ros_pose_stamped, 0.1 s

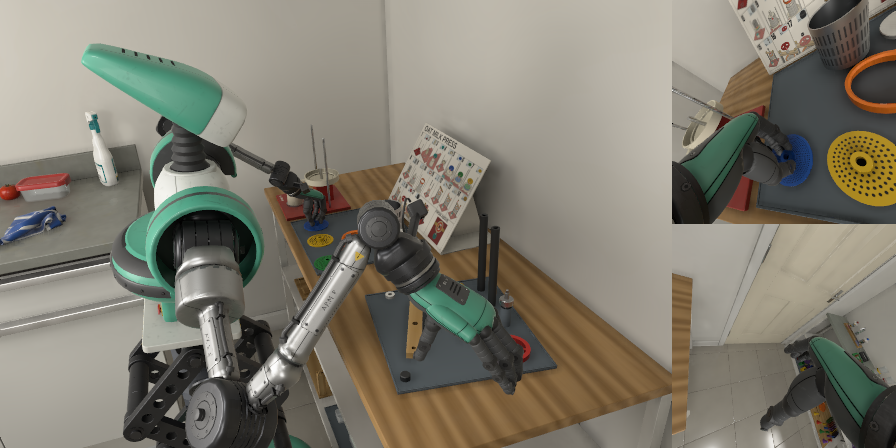R 334 -560 326, -1 0 -100, 77 -64 0, 96, tips 15 -12 123, 21 106 124, 4 106 125, -13 107 122, -28 104 102. L 384 531 29, 1 0 -100, -92 -39 -1, 14, tips 15 -31 124, 21 -59 126, 4 -60 125, -12 -54 122, -28 -56 110. Base. Camera 58 -1062 816, 21 87 -44, 96 -28 -8
right_pose: {position: {x: 0.3341, y: -0.5604, z: 0.3261}, orientation: {x: -0.905, y: -0.425, z: 0.003, w: 0.001}}
right_gripper: {position: 0.0960}
right_thumb: {thumb_x: 0.0150, thumb_y: -0.0120, thumb_z: 0.1231}
right_index: {index_x: 0.0211, index_y: 0.1057, index_z: 0.1242}
right_middle: {middle_x: 0.0040, middle_y: 0.1063, middle_z: 0.1253}
right_ring: {ring_x: -0.0125, ring_y: 0.1067, ring_z: 0.1216}
right_little: {little_x: -0.0281, little_y: 0.1044, little_z: 0.1022}
left_pose: {position: {x: 0.3836, y: 0.5315, z: 0.0287}, orientation: {x: -0.835, y: 0.550, z: -0.002, w: 0.003}}
left_gripper: {position: 0.0138}
left_thumb: {thumb_x: 0.0148, thumb_y: -0.0307, thumb_z: 0.1245}
left_index: {index_x: 0.0212, index_y: -0.0588, index_z: 0.1256}
left_middle: {middle_x: 0.0037, middle_y: -0.0602, middle_z: 0.1251}
left_ring: {ring_x: -0.0123, ring_y: -0.0535, ring_z: 0.1218}
left_little: {little_x: -0.0275, little_y: -0.0557, little_z: 0.1097}
base: {forward: 0.0000, left: 0.0000, turn_left: 0.000}

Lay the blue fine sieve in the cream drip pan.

right_pose: {position: {x: 0.3341, y: -0.5606, z: 0.3260}, orientation: {x: -0.905, y: -0.425, z: 0.003, w: 0.001}}
left_pose: {position: {x: 0.3790, y: 0.5499, z: 0.0544}, orientation: {x: -0.835, y: 0.550, z: -0.002, w: 0.003}}
left_gripper: {position: 0.0003}
left_thumb: {thumb_x: 0.0159, thumb_y: -0.0426, thumb_z: 0.1214}
left_index: {index_x: 0.0210, index_y: -0.0514, index_z: 0.1236}
left_middle: {middle_x: 0.0041, middle_y: -0.0562, middle_z: 0.1239}
left_ring: {ring_x: -0.0123, ring_y: -0.0534, ring_z: 0.1218}
left_little: {little_x: -0.0275, little_y: -0.0556, little_z: 0.1097}
